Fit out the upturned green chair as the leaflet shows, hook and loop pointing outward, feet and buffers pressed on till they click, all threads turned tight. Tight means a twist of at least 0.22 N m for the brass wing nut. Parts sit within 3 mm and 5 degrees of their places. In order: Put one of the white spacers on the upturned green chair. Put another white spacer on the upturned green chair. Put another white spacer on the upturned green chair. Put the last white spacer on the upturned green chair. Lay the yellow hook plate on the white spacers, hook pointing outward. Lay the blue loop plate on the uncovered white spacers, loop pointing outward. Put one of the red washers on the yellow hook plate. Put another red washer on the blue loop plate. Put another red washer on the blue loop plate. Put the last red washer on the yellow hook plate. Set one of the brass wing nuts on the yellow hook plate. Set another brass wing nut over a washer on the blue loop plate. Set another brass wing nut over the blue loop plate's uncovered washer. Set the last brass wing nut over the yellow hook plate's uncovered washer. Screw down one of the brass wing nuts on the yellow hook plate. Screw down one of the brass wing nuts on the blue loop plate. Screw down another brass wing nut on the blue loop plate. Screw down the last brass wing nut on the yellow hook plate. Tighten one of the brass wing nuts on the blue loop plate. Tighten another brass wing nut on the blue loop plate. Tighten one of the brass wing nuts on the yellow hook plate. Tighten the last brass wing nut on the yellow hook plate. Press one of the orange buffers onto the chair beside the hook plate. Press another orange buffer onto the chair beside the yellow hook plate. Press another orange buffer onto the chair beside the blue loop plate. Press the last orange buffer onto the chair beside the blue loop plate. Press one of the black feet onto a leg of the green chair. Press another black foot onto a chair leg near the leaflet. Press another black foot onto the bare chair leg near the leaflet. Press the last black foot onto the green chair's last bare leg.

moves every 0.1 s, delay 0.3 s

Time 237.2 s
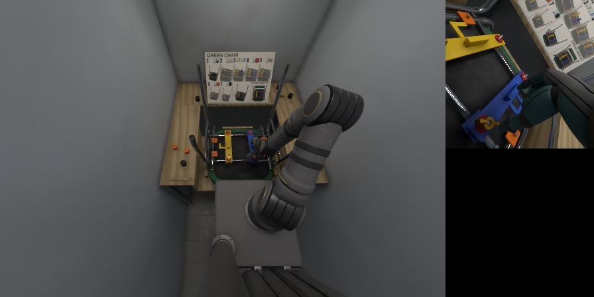C561 R545684352510599499485502599048t512500605i516582606m504539581e558561310 E500562

hold
R501499503500504501500
R504497505500508501500
R512492511499514502500
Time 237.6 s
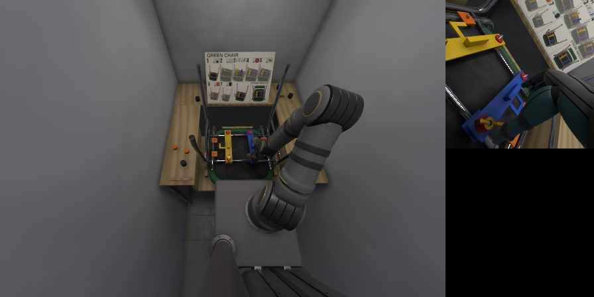C561 R545684352510599499485502599061t513489603i513589604m505536563e558561310 E500562

R521486516499519503500t500508501i500497501
R532478522498522505500t500513501i500492501
R540472526497524506500t500514501i500489501
R548466529497524507500t500506500i500488500
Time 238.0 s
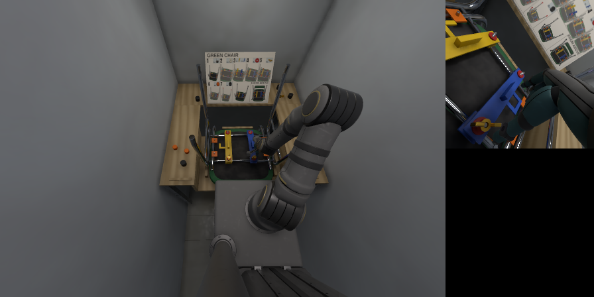C561 R547683353509600498494503600061t513489603i513589604m505537562e557560310 E500562

R554462529497524508500t500505500i500495500
R557458525497524510500t500504500
R558456520497523511500t499502500i499498500
R556456511498522513500
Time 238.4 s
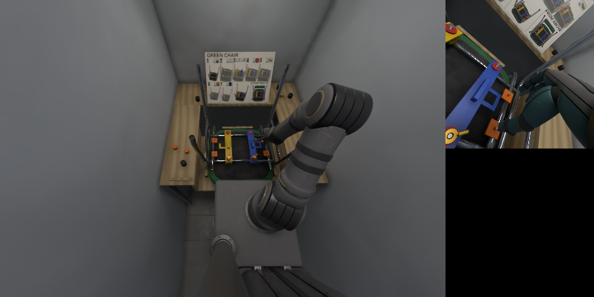C561 R559674361502600494519506598041t513503604i513576605m505537562e556556305 E500562

R554457503498521514500i500498500
R552459493499521515500
R550462484499521516500e505492483
R548467474499521515500
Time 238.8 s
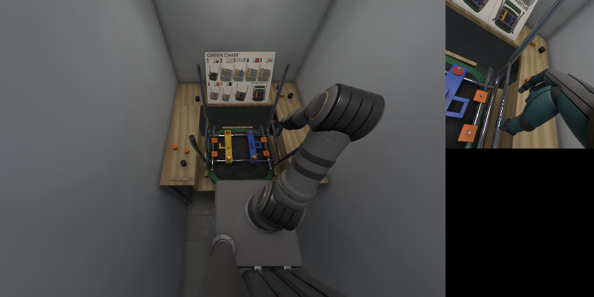C561 R576661367487599492542513590038t513505604i512574605m505537562e555552300 E500562

R547473466499521513500
R545483457498522510500
R544492452497524505500
R540504449497525500500
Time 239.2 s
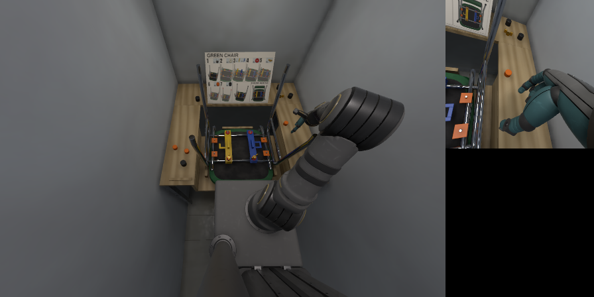C561 R591649362469595496558522578038t512505604i513574605m505537562e557550294 E500562

R536513450497524495500
R532521453497523491500
R528526456497522487500
R525530459497522485500
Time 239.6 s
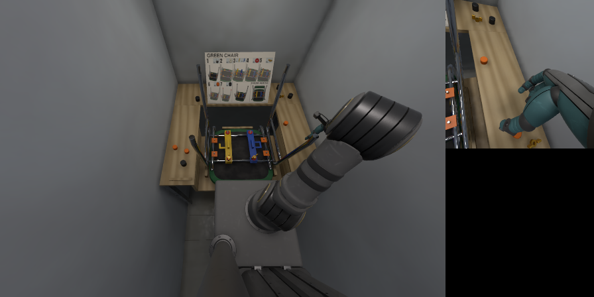C561 R605647348464593502575527560038t512505604i513574605m505537562e558548289 E500562

R523533462498521484500
R522536464499520484500
R520538466500520483500
R517539469500519484500
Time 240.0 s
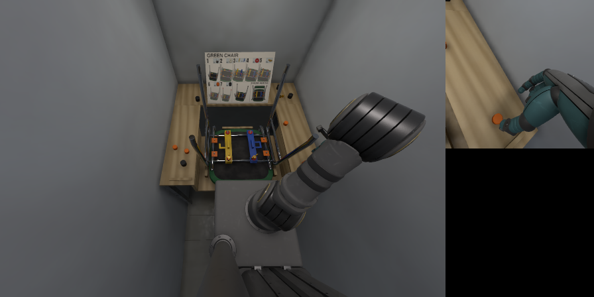C561 R614655334477597507590518539038t512505604i513574605m505537562e558548288 E500562

R514539473500518485500
R510536480500515488500
R507531486501512491500
R504521493
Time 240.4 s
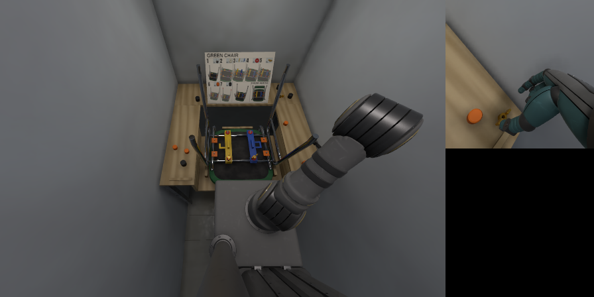C561 R621667324496599510598502519038t512505604i513574605m505537562e564551292 E500562

hold
hold
R500501500
hold
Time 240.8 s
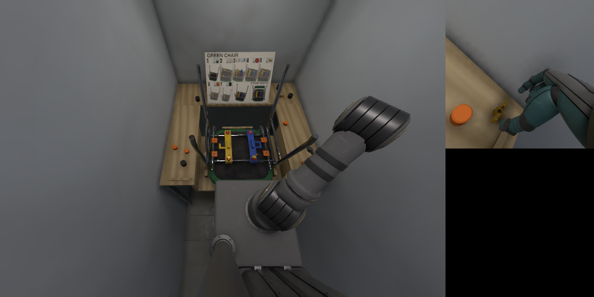C561 R624677319507599511600492507038t512505604i513574605m505537562e571558298 E500562

hold
R501507501499501500500
R503515502
R503521503500502500500
R502523503500501500500
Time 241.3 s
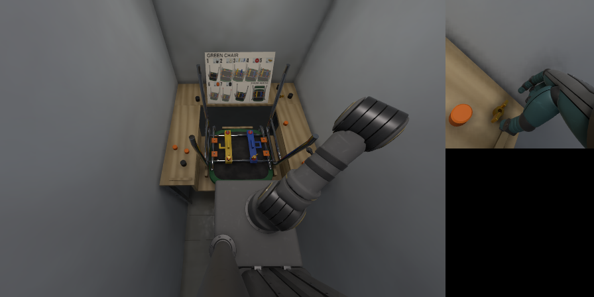C561 R624677319507599511600492506038t512505604i513574605m505537562e571559299 E500562

R500520502
R500516501t501502500i500497500
R500510501t501505500i500495500
R500506501i500495500
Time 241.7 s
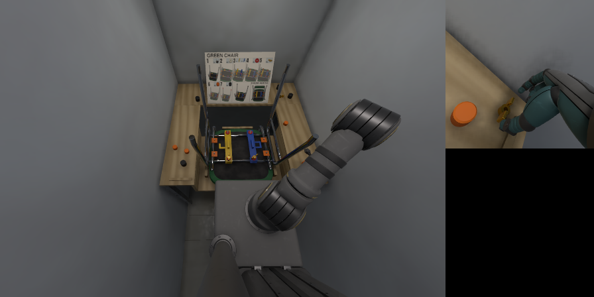C561 R624684320507599510600492504038t512505604i513574605m505537562e574564302 E500562

R500503501t500504500i500495500
Rt500504500i500495500
Rt500504500i500495500
Rt500499500i499500500
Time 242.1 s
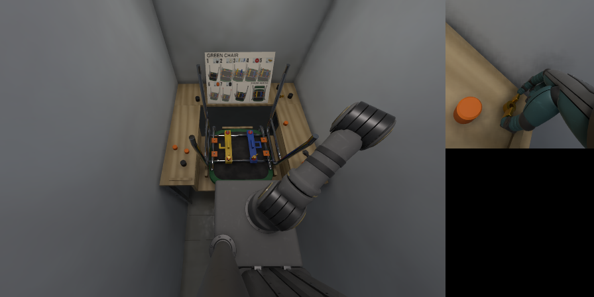C561 R625687320508599510600492504032t513509604i513569605m505537562e577567303 E500562

Rt500503500i500497500
Rt500508499i500492499m500500498
Rt500512499i501489499m500500497
hold
Rt501512499i502488499m500500497
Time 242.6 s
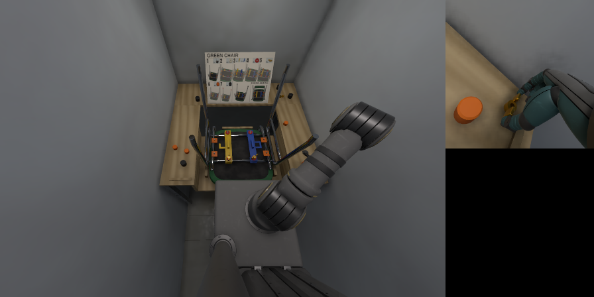C561 R625687320508599510600492504028t513511604i513566605m505537562e577567304 E500562

hold
R500498501i501488498m500500497
R500489502500499501500
R499476503499497502500
R497459506498492505500m501500498
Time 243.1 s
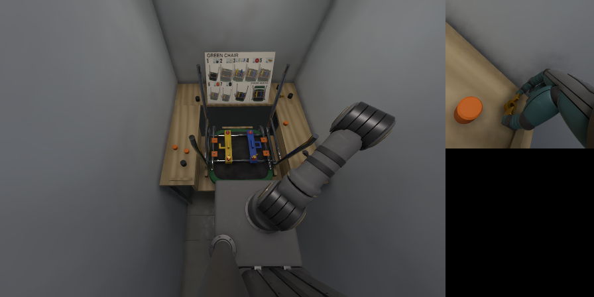C561 R625687320508599510600492504027t513512604i513565606m505537558e577567304 E500562

R494446509497488508500
R492439513496484511500
R489438516496481513500m500500498
R487439519498480515500
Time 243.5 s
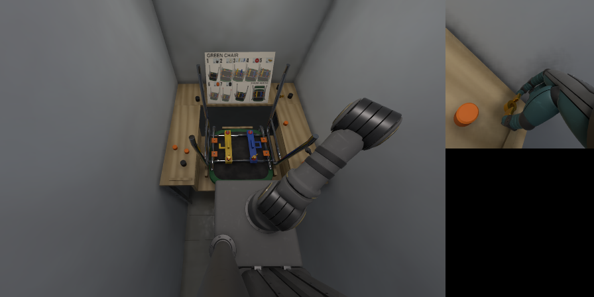C562 R629680319504599509599495509027t513511605i513565605m505537556e578563299 E500562

R485441521499479515500
R483443524501479516500
R482446527502479515500
R479448532505480515500
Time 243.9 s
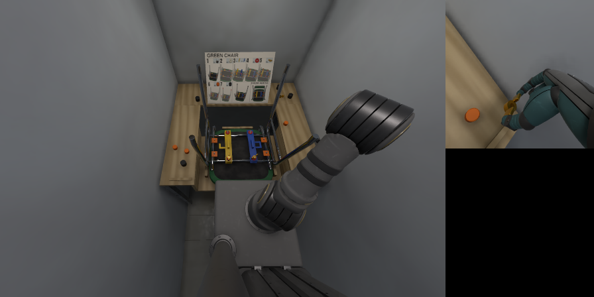C561 R620660326489599505595509528027t513511605i513565605m506537554e560550293 E500562

R475451538508481514500
R470455544512482511500
R465461549514483508500
R460466551516484503500
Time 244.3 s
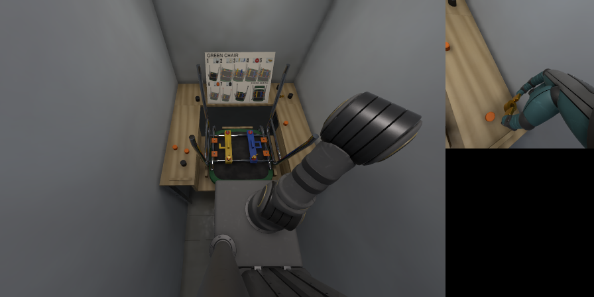C561 R614643335473596504584522549027t513511605i513565605m506537553e553546286 E500562

R456469551517485499500
R451470548516484494500
R448470543514483491500
R447468537511482489500
